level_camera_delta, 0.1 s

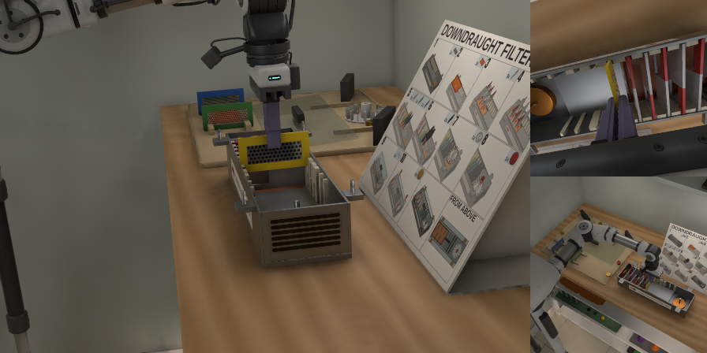R -7 322 1195, 1 100 0, -15 0 99, 3. Base. Camera 1232, -2 30 95, 100 6 0

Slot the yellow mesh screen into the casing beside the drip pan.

R500523500500500500497 B500500500
